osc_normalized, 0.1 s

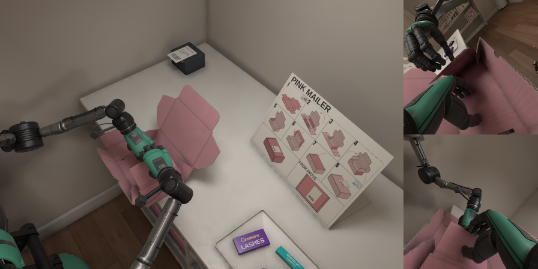R 552 -57 911, 8 57 -82, 10 81 57, 39, tips 15 19 124, 21 72 125, 4 73 126, -13 73 122, -28 75 109. L 571 30 818, 11 -1 -99, -6 100 -1, 51, tips 15 -14 124, 21 -80 125, 4 -80 125, -12 -80 121, -28 -82 110. Base. Camera 287 -713 1820, 39 54 -75, 79 -61 -2

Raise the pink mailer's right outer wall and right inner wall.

[0.000, 0.000, 0.000, 0.000, 0.000, 0.000, 0.13, 0.001, 0.007, 0.004, 0.000, 0.000, 0.000, 0.000, 0.000, 0.000, 0.000, 0.000, 0.000, 0.000, 0.000, 0.000, 0.000, 0.000, 0.000, 0.000, 0.000, 0.000, -0.16, 0.000, 0.000, 0.000, 0.000, 0.000, 0.000, 0.000, 0.000, 0.000, 0.000, 0.000, 0.000, 0.000, 0.000, 0.000, 0.000, 0.000, 0.000]
